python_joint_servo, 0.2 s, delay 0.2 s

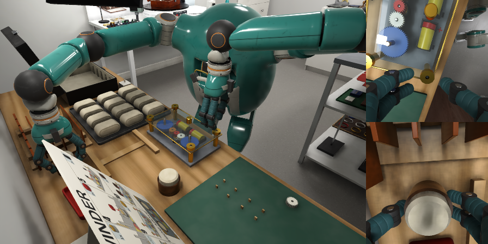R joints 110 50 -71 53 90 -91 -129, 674 -237 826, 0 1 -100, -92 40 1, 49, tips 0 -33 145, 12 33 146, -12 33 146. L joints 133 64 -87 123 -71 82 -105, 404 99 907, -1 0 -100, -99 17 1, 35, tips 0 26 145, 12 -25 147, -12 -25 147. Torso joints 359. Base. Camera 953 273 1291, -73 -37 -57, -45 89 -1
right.servo_j([1.912, 0.871, -1.232, 0.918, 1.563, -1.583, -2.257])
right.gripper.move(0.049)
right.move_thumb(0.000, -0.033, 0.145)
right.move_index(0.012, 0.033, 0.146)
right.move_middle(-0.012, 0.033, 0.146)
left.servo_j([2.322, 1.123, -1.510, 2.141, -1.248, 1.427, -1.826])
left.gripper.move(0.035)
left.move_thumb(0.000, 0.026, 0.145)
left.move_index(0.012, -0.025, 0.147)
left.move_middle(-0.012, -0.025, 0.147)
torso.move(0.359)
base.move(0.000, 0.000, 0.000)

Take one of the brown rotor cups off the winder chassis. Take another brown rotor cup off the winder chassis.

right.servo_j([1.907, 0.869, -1.233, 0.917, 1.562, -1.579, -2.257])
right.gripper.move(0.034)
right.move_thumb(0.000, 0.007, 0.128)
right.move_index(0.012, 0.001, 0.136)
right.move_middle(-0.012, 0.002, 0.136)
left.servo_j([2.271, 1.138, -1.452, 2.150, -1.258, 1.465, -2.427])
left.gripper.move(0.034)
left.move_index(0.012, -0.026, 0.147)
left.move_middle(-0.012, -0.026, 0.147)
